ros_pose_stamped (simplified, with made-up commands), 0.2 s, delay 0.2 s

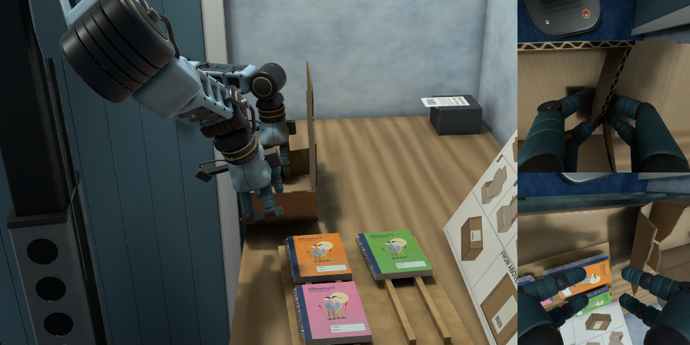R 314 -212 112, 35 24 -90, 18 93 32, 37, tips 19 -26 111, 19 27 111, -19 26 110, -19 -26 111. L 383 149 20, 8 4 -100, 19 98 6, 0, tips 18 -2 123, 19 -17 130, -19 -5 131, -19 9 132. Base. Camera 189 -1175 610, 10 91 -40, 99 -13 -5
right_pose: {position: {x: 0.3143, y: -0.2116, z: 0.1121}, orientation: {x: 0.119, y: 0.969, z: 0.144, w: 0.164}}
right_gripper: {position: 0.0368}
right_thumb: {thumb_x: 0.0186, thumb_y: -0.0262, thumb_z: 0.1105}
right_index: {index_x: 0.0186, index_y: 0.0268, index_z: 0.1111}
right_middle: {middle_x: -0.0186, middle_y: 0.0261, middle_z: 0.1105}
right_ring: {ring_x: -0.0186, ring_y: -0.0262, ring_z: 0.1107}
left_pose: {position: {x: 0.3829, y: 0.1485, z: 0.0197}, orientation: {x: 0.096, y: 0.994, z: 0.026, w: 0.038}}
left_gripper: {position: 0.0000}
left_thumb: {thumb_x: 0.0183, thumb_y: -0.0024, thumb_z: 0.1234}
left_index: {index_x: 0.0186, index_y: -0.0166, index_z: 0.1305}
left_middle: {middle_x: -0.0186, middle_y: -0.0052, middle_z: 0.1306}
left_ring: {ring_x: -0.0186, ring_y: 0.0090, ring_z: 0.1317}
base: {forward: 0.0000, left: 0.0000, turn_left: 0.000}

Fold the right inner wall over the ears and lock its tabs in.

right_pose: {position: {x: 0.3266, y: -0.2092, z: 0.0553}, orientation: {x: 0.093, y: 0.974, z: 0.180, w: 0.105}}
right_gripper: {position: 0.0366}
right_thumb: {thumb_x: 0.0186, thumb_y: -0.0260, thumb_z: 0.1112}
right_index: {index_x: 0.0186, index_y: 0.0269, index_z: 0.1112}
right_middle: {middle_x: -0.0186, middle_y: 0.0263, middle_z: 0.1106}
right_ring: {ring_x: -0.0186, ring_y: -0.0263, ring_z: 0.1116}
left_pose: {position: {x: 0.3830, y: 0.1474, z: 0.0127}, orientation: {x: 0.095, y: 0.993, z: 0.032, w: 0.071}}
left_thumb: {thumb_x: 0.0186, thumb_y: -0.0159, thumb_z: 0.1131}
left_index: {index_x: 0.0186, index_y: -0.0117, index_z: 0.1313}
left_middle: {middle_x: -0.0186, middle_y: 0.0084, middle_z: 0.1238}
left_ring: {ring_x: -0.0186, ring_y: -0.0086, ring_z: 0.1235}
base: {forward: 0.0000, left: -0.0001, turn_left: 0.000}
